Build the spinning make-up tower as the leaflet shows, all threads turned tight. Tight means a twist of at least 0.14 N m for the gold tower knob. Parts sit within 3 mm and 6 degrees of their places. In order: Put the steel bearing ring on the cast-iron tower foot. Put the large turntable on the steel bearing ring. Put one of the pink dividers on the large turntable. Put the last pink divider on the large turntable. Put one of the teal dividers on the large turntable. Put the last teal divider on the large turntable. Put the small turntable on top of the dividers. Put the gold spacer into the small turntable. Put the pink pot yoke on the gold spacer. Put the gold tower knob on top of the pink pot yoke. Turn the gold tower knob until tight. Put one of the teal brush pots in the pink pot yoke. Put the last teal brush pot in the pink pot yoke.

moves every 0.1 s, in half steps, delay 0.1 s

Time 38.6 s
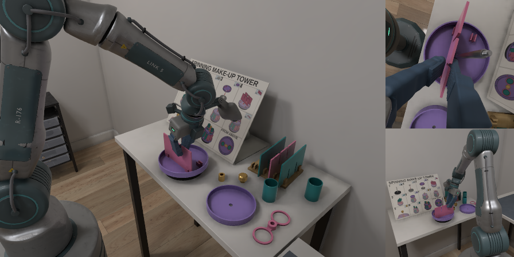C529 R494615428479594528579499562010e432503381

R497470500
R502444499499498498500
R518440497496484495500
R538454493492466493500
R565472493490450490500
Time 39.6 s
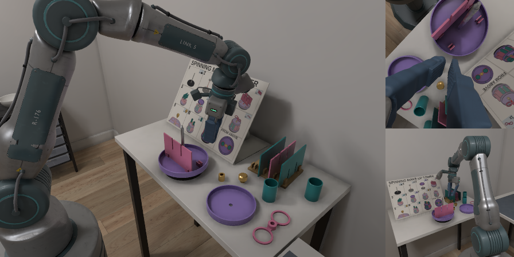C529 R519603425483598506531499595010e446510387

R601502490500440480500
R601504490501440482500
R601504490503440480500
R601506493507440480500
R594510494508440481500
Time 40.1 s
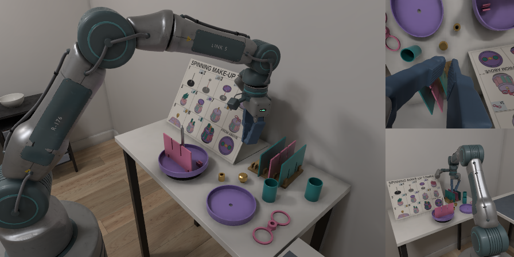C529 R547604422498600500474499597010e460519390

R585514495508444481500
R562518498508454484500
R537518499507466490500
R514510499505482494500
hold
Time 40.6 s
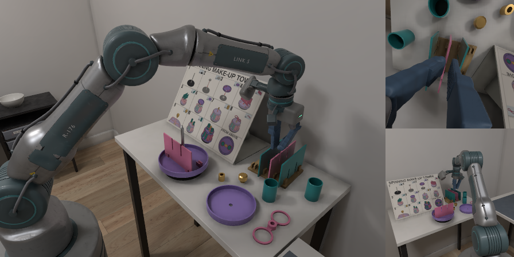C529 R567608421509599509432500574010e470527389

hold
hold
hold
hold
R496518501
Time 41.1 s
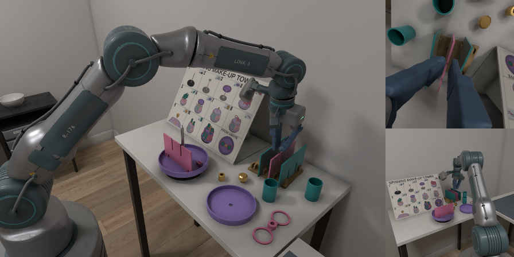C529 R568609421510599510431500572010e470527389

R497538500497502500500
R497542500
R499532498
R499524498
R500518497
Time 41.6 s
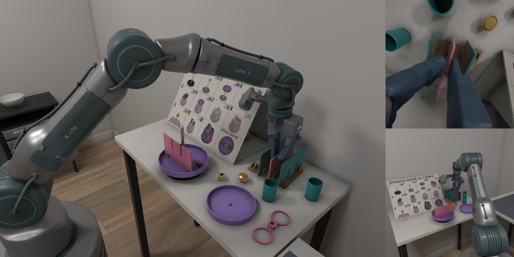C529 R568617421510599508431501573010e472529389

R499510498
hold
hold
R497496500500500500490
hold
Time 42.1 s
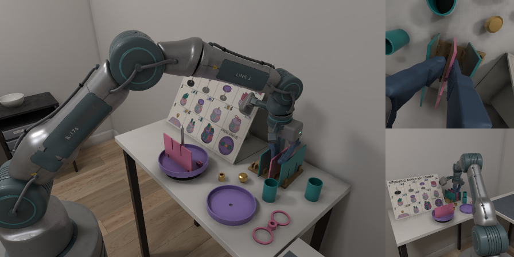C529 R568620420510599509431501573010e473530389

hold
hold
hold
hold
hold
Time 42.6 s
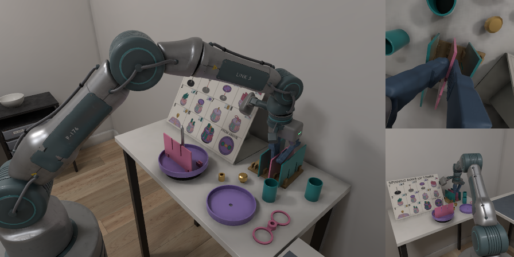C529 R568620420510599509431501573004e473530389

hold
R498492501
R498472501
R496452501
R496444501
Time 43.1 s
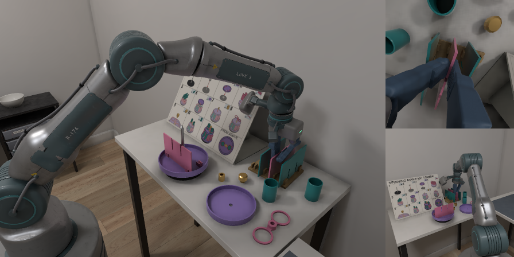C529 R568619420510599509431501573003e472529389

R496452501
R498470501
hold
hold
hold
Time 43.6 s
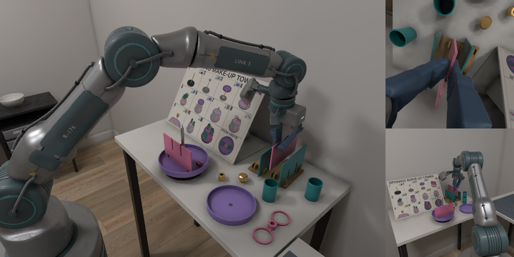C529 R568609420510599509431501573003e471528389

R491468502502512499500
R484440505502528499500
R467428510500542500500
R454434515500550500500
R440446521500552500500
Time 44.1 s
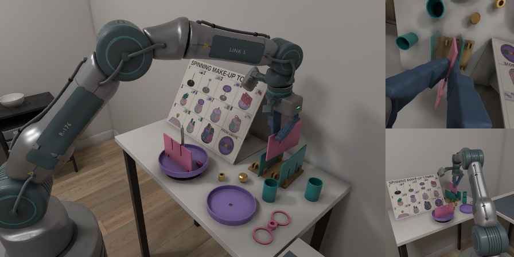C529 R565599422512599507447500585003e466523389

R428458525501552502500
R420468527501552502500
R415476530500552500500
R409484532500552500500
R404490533501552502500
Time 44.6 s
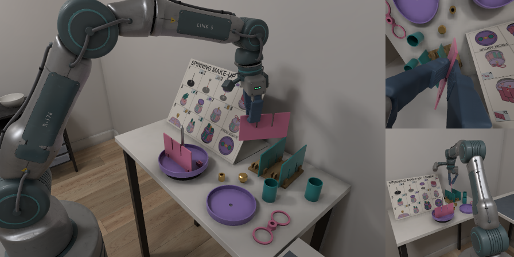C529 R546589428514599501494500600003e449512390

R402496533501552502500
R400500534500554500500
R398506535500554500500
R400512534501552502500
R402524533501550502500
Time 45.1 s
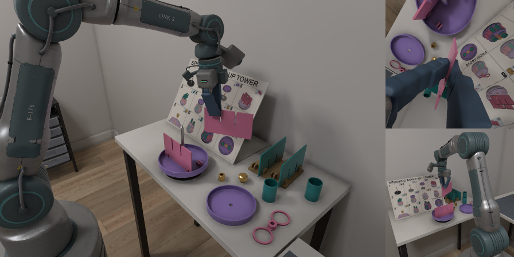C529 R519589438514599494543499590003e432505390

R408536531500548500500
R420556527500542500500
R436570522501534502500
R461566512501522502500
R482552503500510500500
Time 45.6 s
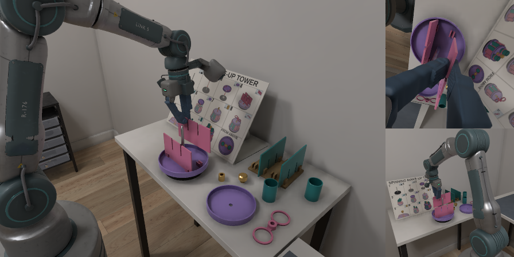C529 R496602447511599490576498565003e425503392

R494528499
hold
R499496498
hold
R499498498
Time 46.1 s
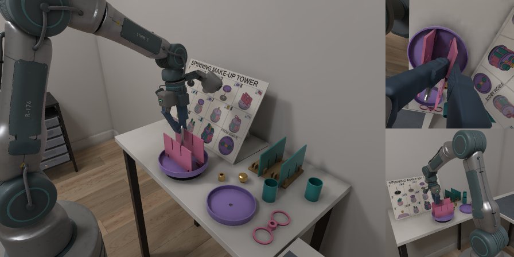C529 R494610448511599490579498562003e426504394

hold
R500498497
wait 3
R500504500501502502500
R501512502501504502500
R500516500501504502500
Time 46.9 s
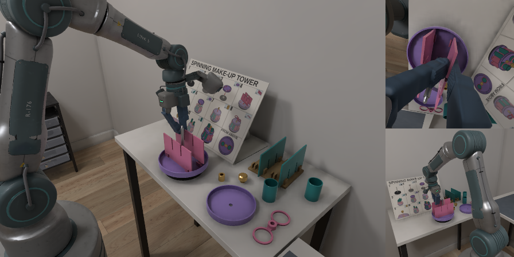C529 R495611448510599490579498561003e427504394

R499514498
R499514498
R499514498
R499508498
hold
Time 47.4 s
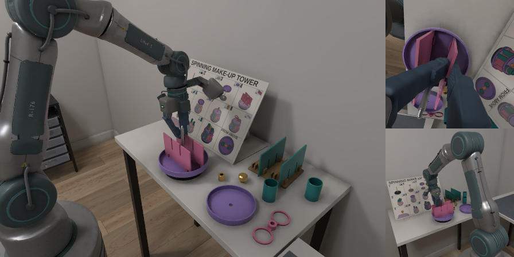C529 R495615448509599490580498560003e429505396

hold
R499500498500500500510
R499500498500500500504
hold
R500500500
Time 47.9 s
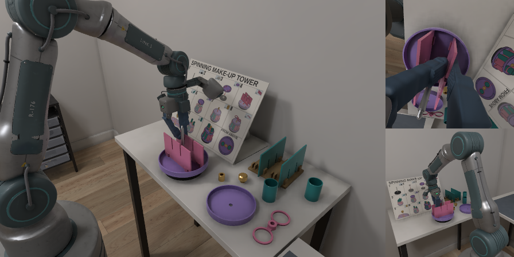C529 R495615448510599489580499560014e429505396

R502498499
R502498499
hold
hold
hold
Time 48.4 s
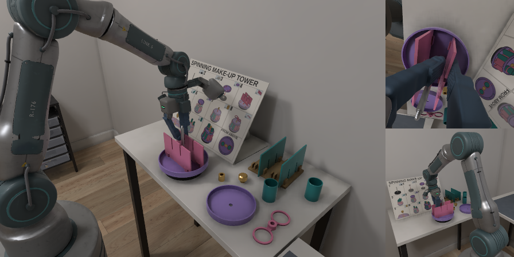C529 R495615448510599490580499560010e429505396

hold
hold
hold
hold
hold
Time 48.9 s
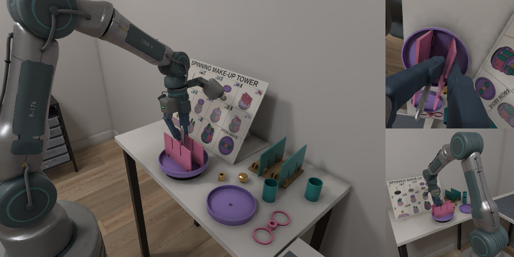C529 R495615448510599490580499560010e429505396

hold
hold
hold
hold
hold
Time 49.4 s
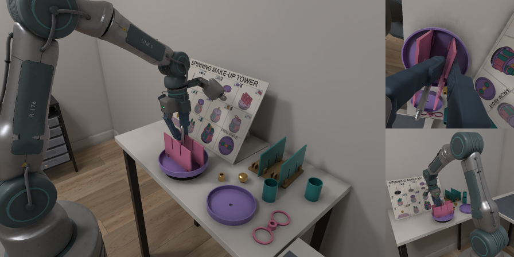C529 R495615448510599490580499560010e429505396

hold
hold
hold
hold
hold
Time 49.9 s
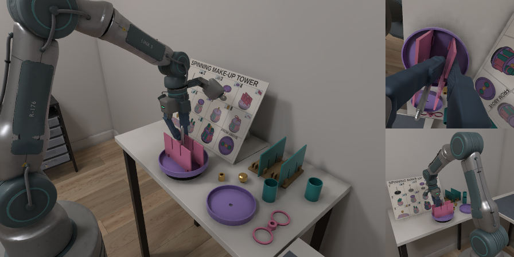C529 R495615448510599490580499560010e429505396

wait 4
R499468498
R502442499500496500500
R520438490499480498500
R545454480496460498500
R568472473496448495500
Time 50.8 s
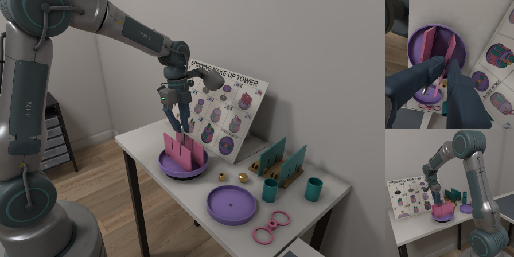C529 R497606447511599490576498565010e427504393

R580484469495442494500
R584490465497440492500
R586492467497442492500
R583494466498446491500
R580496469498446491500
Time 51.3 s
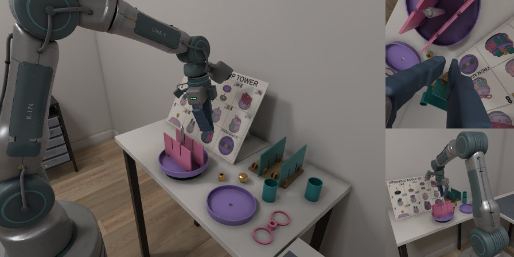C529 R518602439520598494532499595010e433505391

R577498469500448493500
R575498473500450493500
R570500473501452492500
R566502474501452492500
R562502475501452492500
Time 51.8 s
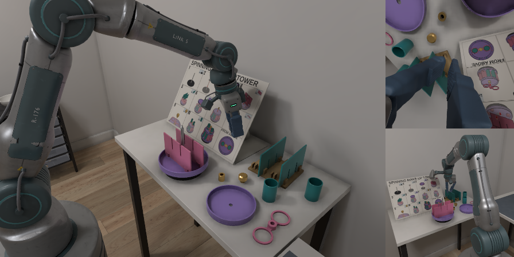C529 R540602431526596505484499599010e441508388

R557506479502454493500
R554510481502454493500
R548516483502456493500
R534520489504460495500
R520522493504468495500
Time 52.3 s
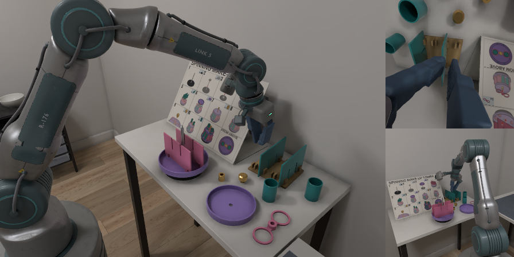C529 R555605425526595518443500582010e452513385

R508514497502482496500
R500502500499494498500
hold
hold
hold
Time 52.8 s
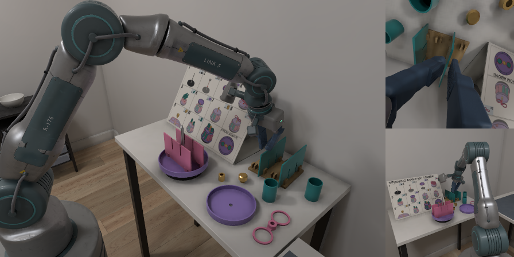C529 R558609424525594523431500573010e456515384

hold
R496496501
hold
R497496502
hold
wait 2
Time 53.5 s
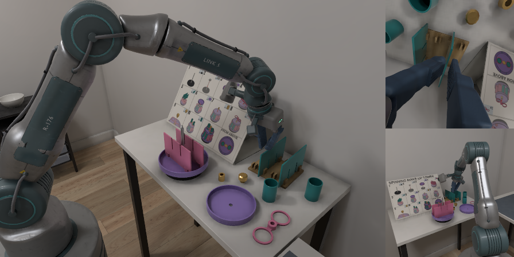C529 R558609424525594523431500573010e456515385

R497518500
R496538501
R497542500
R499532498
R500524497
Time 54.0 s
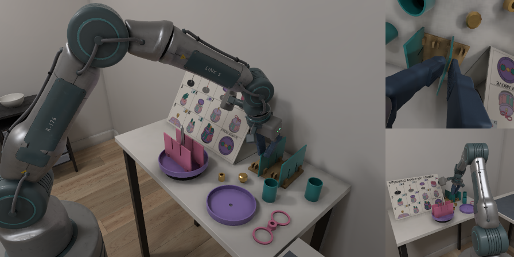C529 R558616425525594523431500573010e458516385

R499520498
R499510498
hold
hold
R497496500500500500490
hold
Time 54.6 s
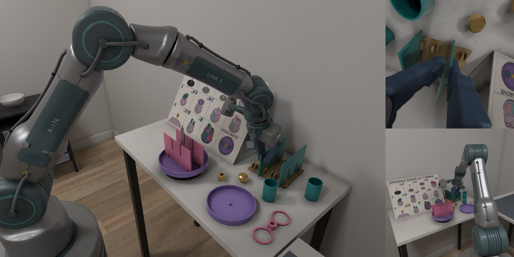C529 R559620424525594523431500573010e460518385

hold
hold
R498492501
R498474501
R496452501
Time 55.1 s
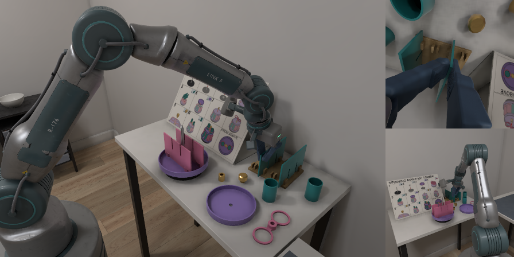C529 R559620424525594523431500573003e460518385

R496444501
R498450501
R498470501
hold
hold
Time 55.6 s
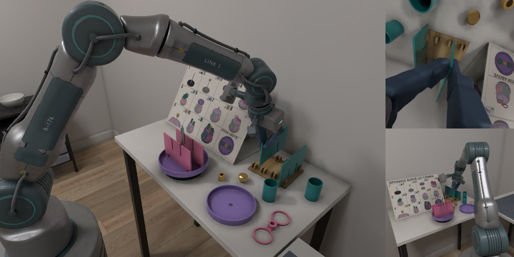C529 R559609424525594523431500573003e456515385

hold
R493468500
R483438501
R459422499500502500500
R436424499500504500500
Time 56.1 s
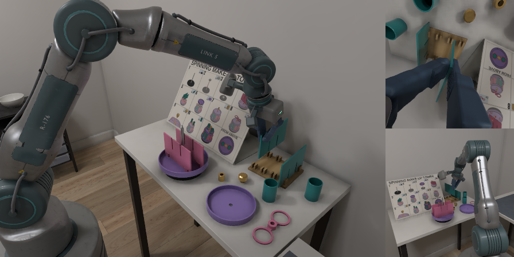C529 R556600424525594523432500573003e453513384

R414436500500504500500
R402452500500504500500
R396468499500504500500
R393480499498504501500
R392490500500506503500
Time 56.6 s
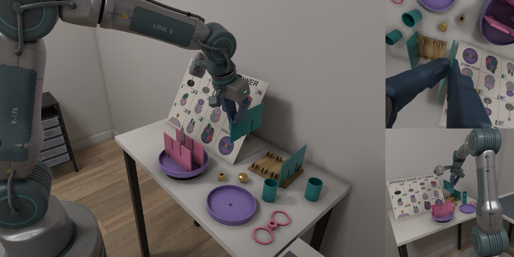C529 R532587424527594522435501576003e430502379

R389494500
R390498499501504502500
R392500497501506502500
R393504499500506503500
R398508498498504501500
